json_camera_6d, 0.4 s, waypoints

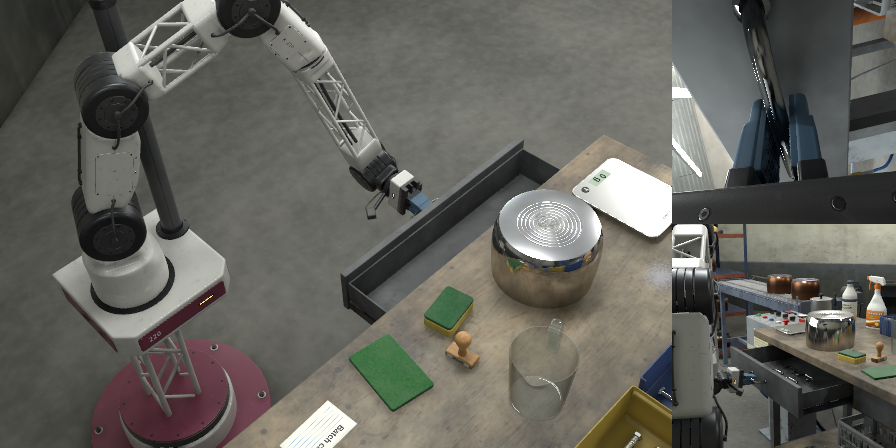R 223 -34 2051, 68 58 -44, -2 62 79, 11. Camera 2256, -7 -70 -72
{"arm": {"position": [0.223, -0.034, 2.051], "rotation": [-0.731, 0.528, -0.431, -0.017, 0.618, 0.786], "gripper": 0.011}}

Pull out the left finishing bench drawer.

{"arm": {"position": [0.220, -0.037, 2.054], "rotation": [-0.725, 0.528, -0.442, -0.027, 0.620, 0.784], "gripper": 0.045}}
